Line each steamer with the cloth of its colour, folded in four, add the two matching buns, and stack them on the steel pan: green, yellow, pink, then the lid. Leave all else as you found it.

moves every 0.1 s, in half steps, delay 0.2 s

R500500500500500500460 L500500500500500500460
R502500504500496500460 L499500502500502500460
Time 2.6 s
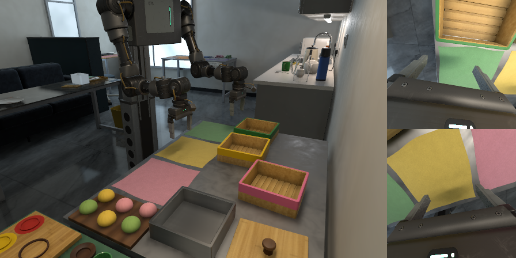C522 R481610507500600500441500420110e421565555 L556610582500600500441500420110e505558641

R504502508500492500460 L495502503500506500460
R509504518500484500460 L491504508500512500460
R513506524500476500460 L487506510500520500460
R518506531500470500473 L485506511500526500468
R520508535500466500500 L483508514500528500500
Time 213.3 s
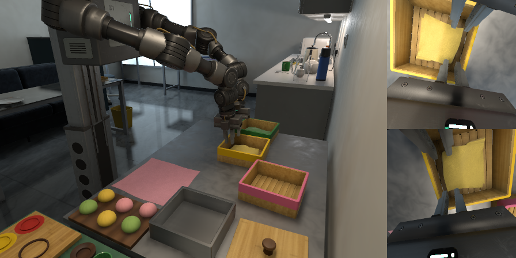C522 R535614495512599509590493457016e480516462 L545614514494597474410506543016e511512570

R487472500 L493472513503500496500e514468527
R482472500497500499500 L490472516503500496500e514466527
R478474500497500499500 L489474522503500496500
R477474499496500500500 L488474524503500496500
R474478498496500500500 L486476525503500496500
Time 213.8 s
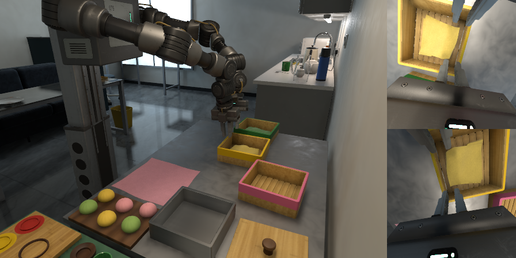C522 R531606495513599507590491457016e481511455 L542606519498597477410508543016e515504577

R472478499497500499500 L487478527
R479484499 L491486521501500497500
R486490498 L493492513
R493498499498500501500 L497496506
hold
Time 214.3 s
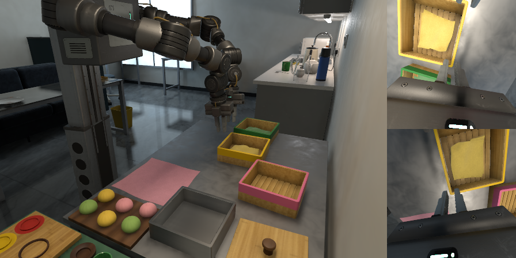C522 R525602495513599505590490457016e481508449 L540602524500598478410510543016e517499585

R500500500
hold
hold
hold
R490502494500498500528 L488502499503498501528
R479506486498494501500 L472506499504494500500
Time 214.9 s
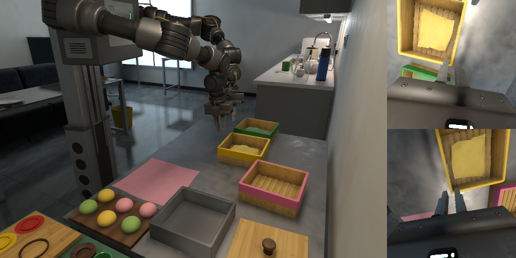C522 R525602495513599504590490457016e481508449 L540601524500598478410510543016e517499586

R462512475499490503500 L450512495505488502500
R448516466498484505500 L431518493508484503500
R438518458497482506500 L419520492510480502500
R435520457497480506500 L415520493512480501500e495516473
R435520457497480506500 L414520495511480503500
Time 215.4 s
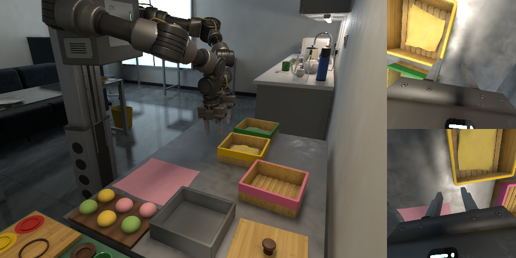C522 R515605488510599504594492468044e478510439 L526605523501599484406506533044e516502584

R435520457497480506500 L413520493511480503500
R435520457497482506500 L416520494511480503500
R435520457497482506500 L416522494513480502500
R438520458497482506500 L418520493511480503500
R441518461497482506500 L422518493510482502500e483524455
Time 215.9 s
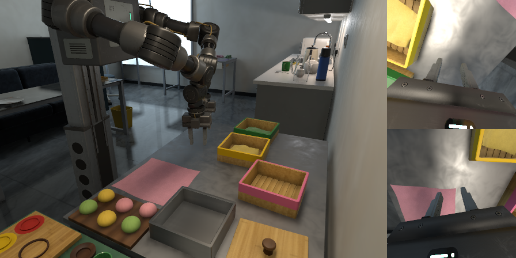C522 R498611476504600502599496485044e473512426 L503611521501600494401502515044e513509576

R456514471498486505500 L441514495507486501500
R472508481499492503500 L462510497505492502500
R487504493499496503500 L484504499
hold
R501500502 L499500503
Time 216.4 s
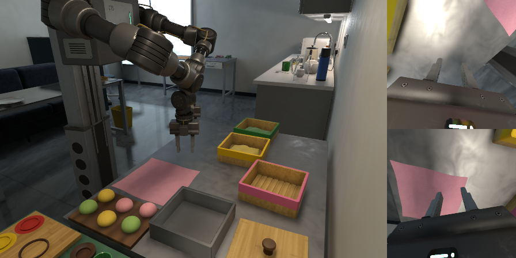C522 R488614469500600500600500496044e469513420 L490614520500600500400500504044e510514568

hold
hold
B500500492
B500500478
R499500498 L499500498 B500500461
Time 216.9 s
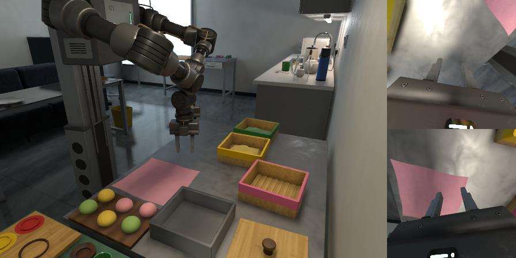C522 R487614469500600500600500495044e468513420 L490614519500600500400500505044e511514567

B500500448
R497500495 L499500494 B500500438
B500500431
B500500429
L498498501 B500500430
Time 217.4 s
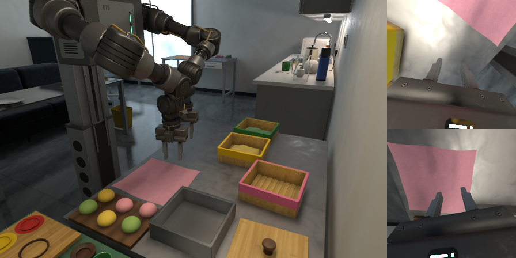C522 R473614450500600500597500476044e444513406 L485614499500600500403500525044e515514543

B500500436
B500500444
L501500501 B500500457
B500500472
B500500487
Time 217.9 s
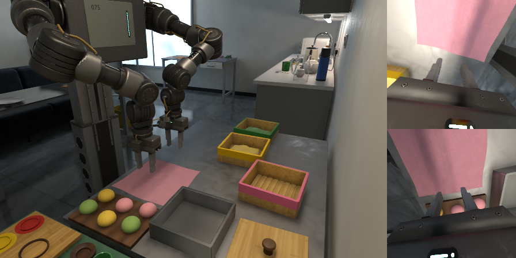C522 R452614434500600500589500455044e415513397 L475614479500600500411500546044e514514515

R504500505 L504500505
hold
R502500501
hold
hold
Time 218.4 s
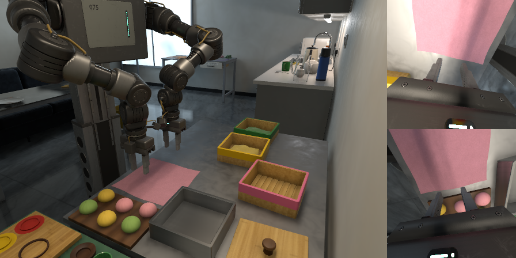C522 R450614433500600500588500453044e412514397 L474614478500600500412500548044e514514512

L498500499
hold
hold
hold
hold
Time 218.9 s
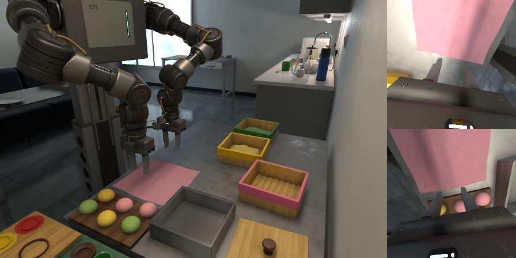C522 R450614433500600500588500453044e412514397 L474614478500600500412500547044e514514512

R500508500 L500508500
R500518500 L500518500
R499534502 L502534501
R500546500 L502546501
R499554502 L500554500
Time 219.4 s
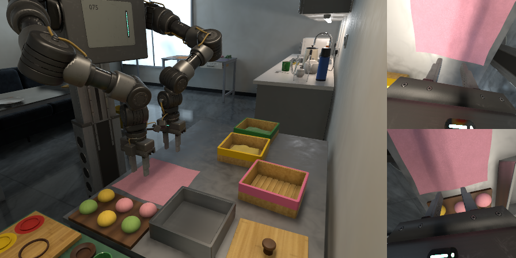C522 R450618433500600500588500453044e412516398 L474618478500600500412500548044e513517513

R500556500 L500556500
R499554502 L500554500
R499550502 L502550501
R500538500 L502538501
R500524500500502500500 L500524500
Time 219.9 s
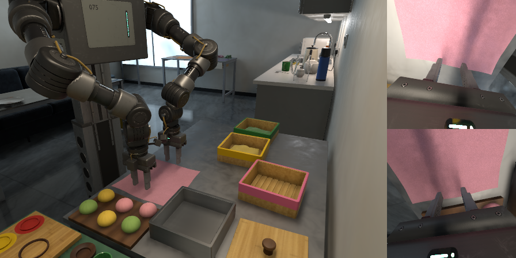C522 R450633433500600500588500453044e412526403 L474633478500600501412500547044e508526514

R502510501 L500510500
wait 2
L500500500
R500502500 L500502500
R500504500 L500504500
R499506502 L500504500
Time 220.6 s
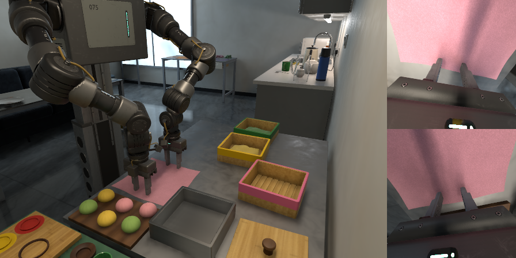C522 R450635433500600500588500452044e412528404 L474635478500600500412500548044e507529514

R500504500 L500504500
R500506500 L500506500
hold
hold
L500504500
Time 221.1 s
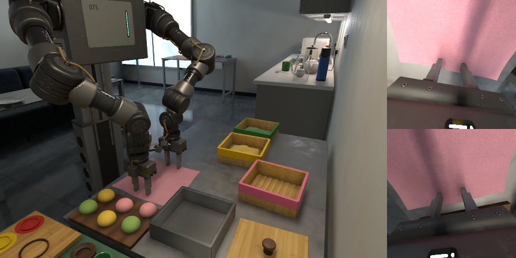C522 R450636433500600500588500452044e412528405 L474636478500600500412500547044e507529514

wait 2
R500504500500500500490 L500504500500500500490
R500504500500500500490 L500504500500500500490
R500504500500500500490 L500504500500500500490
R498506499500500500490 L500504500500500500490
R498504499500500500490 L500506500500500500490
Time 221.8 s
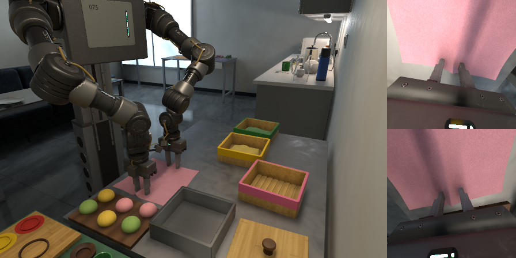C522 R450636433500600500588500452034e412528405 L474636478500600500412500547034e507529514

R498504499500500500496 L500504500500500500496
R500506500
hold
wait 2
R500506500500500500490 L500506500500500500490
R500504500500500500490 L500506500500500500490
